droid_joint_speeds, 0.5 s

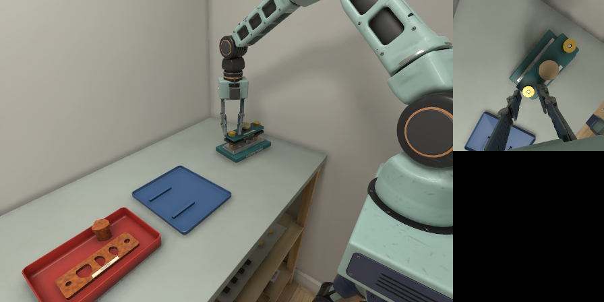R joints 32 48 19 81 -18 55 38, 576 -199 114, -1 0 -100, -72 -70 1, 40. Torso joints 433. Base. Camera 98 471 514, 51 -68 -52, -80 -61 1

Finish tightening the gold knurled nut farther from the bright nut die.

[0.01, -0.04, 0.01, -0.01, 0.01, 0.04, -0.01, 0.71, 0.000, 0.000, 0.000, 0.000]
